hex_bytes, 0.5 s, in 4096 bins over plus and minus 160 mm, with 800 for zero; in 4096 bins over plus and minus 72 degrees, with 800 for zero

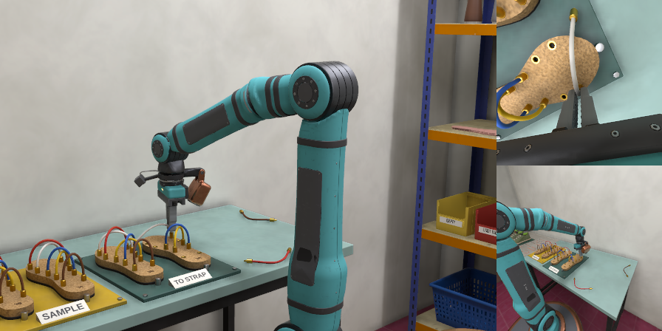R -209 558 1785, -1 100 0, -39 0 92, 7. Camera 627, 0 21 98, 100 -1 0

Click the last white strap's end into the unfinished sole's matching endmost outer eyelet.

8007FC8FE800800800ECA
